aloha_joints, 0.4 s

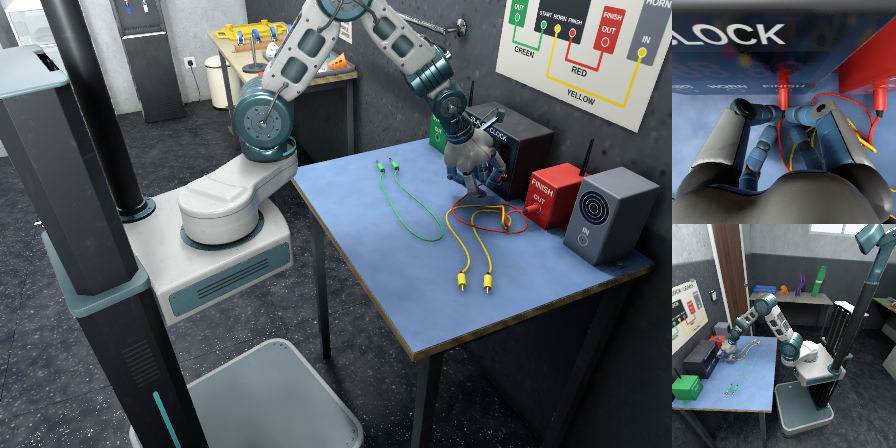R joints -23 57 29 115 -9 8 120, 639 -154 44, 48 -12 -87, -77 -53 -35, 24, tips 0 -17 157, 15 0 156, 0 26 158, -26 0 158. Torso joints 538. Base. Camera -185 -718 614, 47 66 -58, 80 -60 -4
[-0.404, 0.989, 0.509, 2.005, -0.163, 0.135, 2.090, 0.15, 0.000, -0.017, 0.157, 0.015, 0.000, 0.156, 0.000, 0.026, 0.158, -0.026, 0.000, 0.158, 0.538, 0.000, 0.000, 0.000]

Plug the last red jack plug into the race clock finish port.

[-0.422, 1.041, 0.393, 2.104, -0.190, 0.149, 2.052, 0.22, 0.000, -0.027, 0.157, 0.027, 0.000, 0.157, 0.000, 0.027, 0.157, -0.026, 0.000, 0.157, 0.538, 0.000, 0.000, 0.000]
